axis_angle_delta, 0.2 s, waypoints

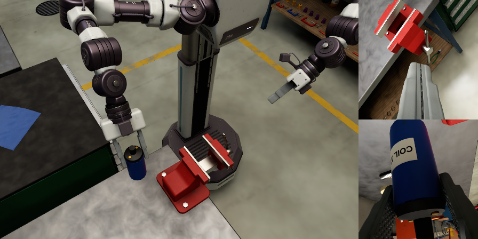R 380 -604 239, 60 -9 -79, 15 99 -1, 53. L 437 -148 250, -16 -72 -68, -40 68 -62, 0. Camera 774 -730 950, -50 35 -79, 56 83 1

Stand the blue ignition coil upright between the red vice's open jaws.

right position: 1.5 5.7 0.1; rotation: 0.06 -0.03 1.00 8.5; gripper: 4.4
left position: 0.1 -1.2 -3.1; rotation: -0.88 0.31 0.35 9.9
